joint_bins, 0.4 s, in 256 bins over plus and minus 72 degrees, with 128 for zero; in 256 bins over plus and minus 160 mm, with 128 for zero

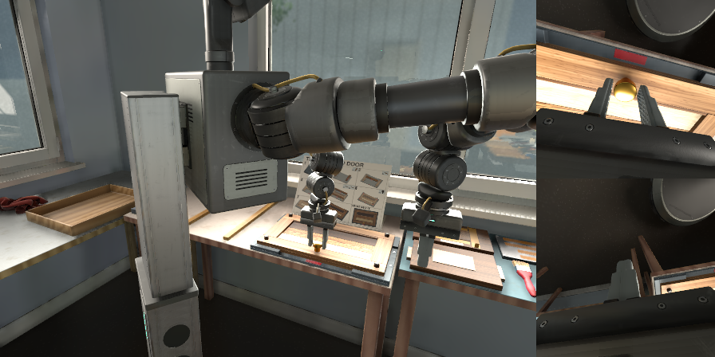R joints 110 53 -126 133 -67 -4 -51, 381 -345 211, 0 0 -100, -59 81 0, 0. L joints 86 -2 -125 106 -56 -13 -128, 382 37 62, 1 -1 -100, -60 80 -1, 37. Torso joints 814. Base. Camera -206 -734 593, 44 85 -30, 89 -46 0

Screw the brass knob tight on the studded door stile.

128 128 128 128 128 128 128 0 121 132 138 127 116 125 209 86 128 128 128 128
